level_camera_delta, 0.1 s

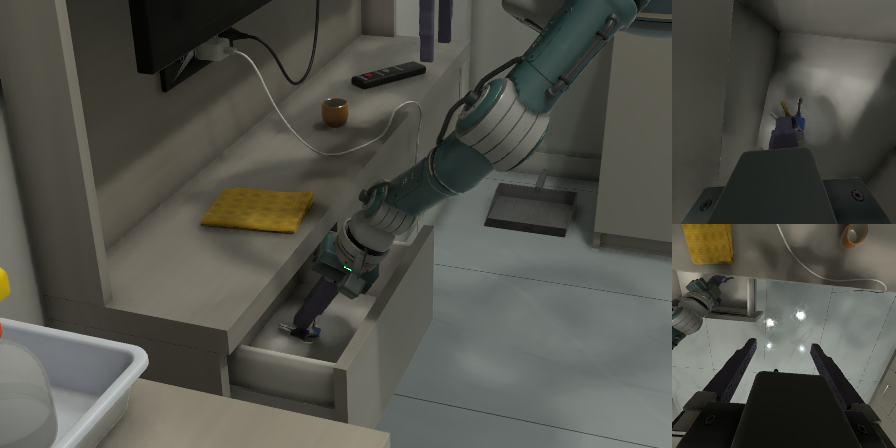R 127 413 1330, 0 100 0, 36 0 93, 80. L -66 738 1138, -52 83 19, 85 52 4, 0. Camera 762, -1 46 89, 100 3 0

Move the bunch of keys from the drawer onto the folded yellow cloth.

R500500500 L511503496496500490500
